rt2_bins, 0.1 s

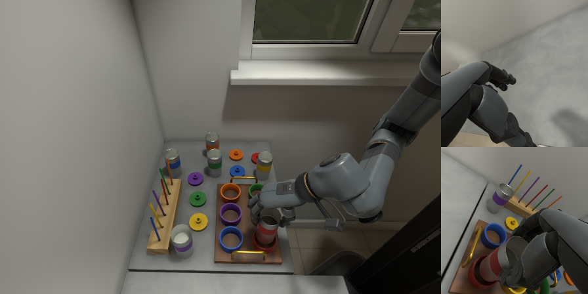R 410 -279 152, 2 -1 -100, 70 -71 2, 47, tips 17 14 124, 26 77 125, 6 78 125, -14 43 56. L 429 84 227, 0 0 -100, -100 0 0, 96, tips 17 13 122, 29 -106 123, 6 -107 125, -18 -107 121. Base. Camera 661 -81 686, -35 -64 -69, -87 49 -1

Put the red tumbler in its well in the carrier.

0 128 128 128 128 128 128 171 128 128 128 128 128 128 128 128 128 128 128 128 128 128 128 128 128 128 0 128 128 128 128 128 128 128 128 128 128 128 128 128 128 128
